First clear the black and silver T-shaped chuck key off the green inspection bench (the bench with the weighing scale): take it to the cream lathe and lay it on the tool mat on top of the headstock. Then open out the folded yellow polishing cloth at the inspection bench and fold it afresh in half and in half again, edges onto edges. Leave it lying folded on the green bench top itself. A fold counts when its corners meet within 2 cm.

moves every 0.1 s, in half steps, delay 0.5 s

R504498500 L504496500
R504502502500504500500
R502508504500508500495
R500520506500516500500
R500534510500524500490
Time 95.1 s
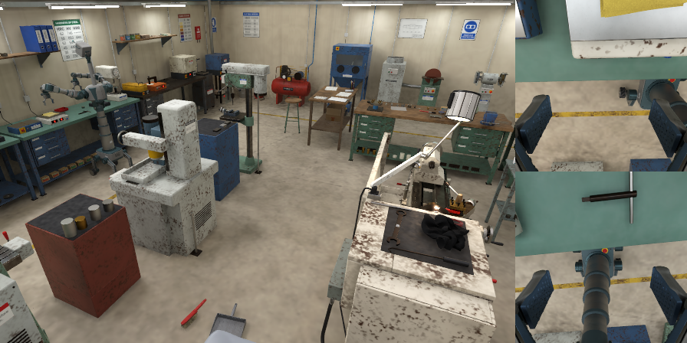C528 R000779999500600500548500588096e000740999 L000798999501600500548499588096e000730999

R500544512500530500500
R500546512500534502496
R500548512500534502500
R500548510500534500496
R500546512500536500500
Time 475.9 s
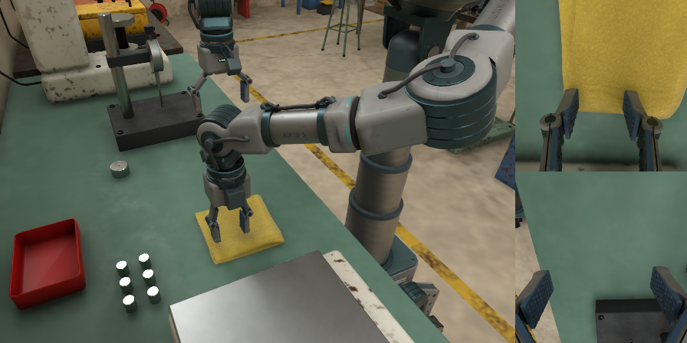C536 R477592434500600500409500458096e476534514 L484629377500600500591500541049e557549352

L513420494500500500511
L510438497
L506460498
L504478499
hold
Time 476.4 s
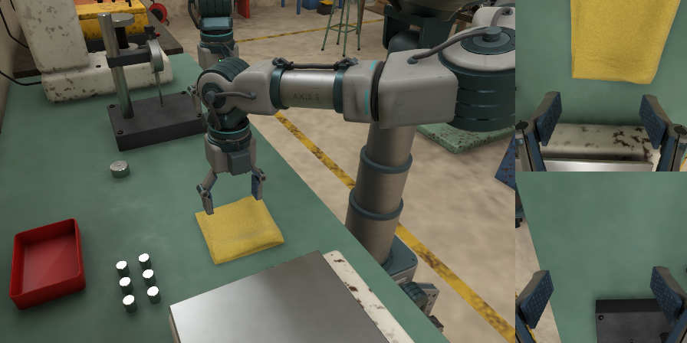C536 R477592434500600500409500458096e476534514 L487606374500600500591500541090e561537345

hold
hold
hold
hold
hold
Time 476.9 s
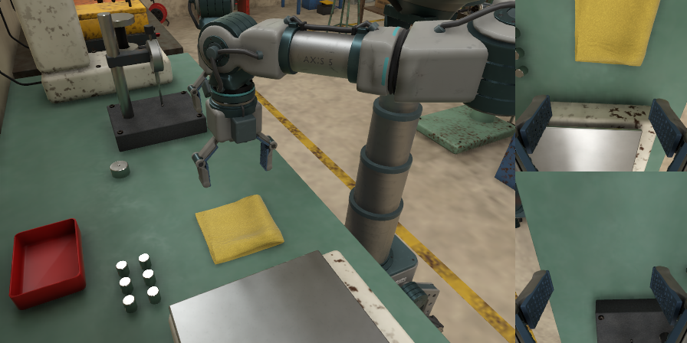C536 R477592434500600500409500458096e476534514 L489594373500600500591500541096e563533343

hold
hold
hold
hold
hold
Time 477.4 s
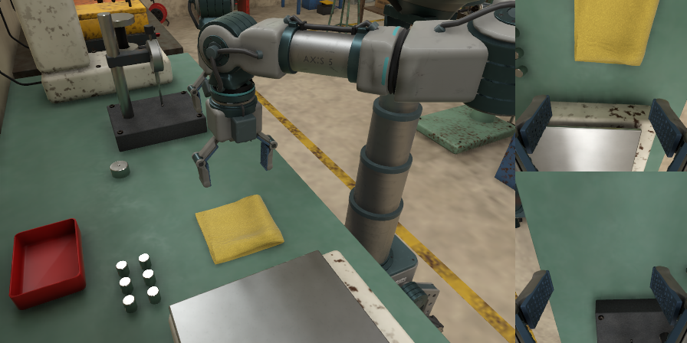C536 R477592434500600500409500458096e476534514 L489594373500600500591500541096e563533343

hold
hold
hold
hold
hold
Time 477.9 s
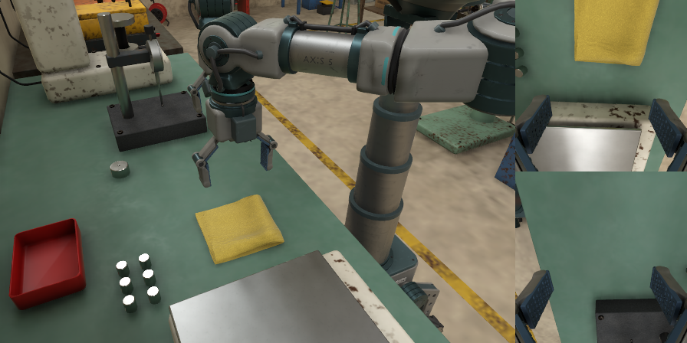C536 R477592434500600500409500458096e476534514 L489594373500600500591500541096e563533343

done
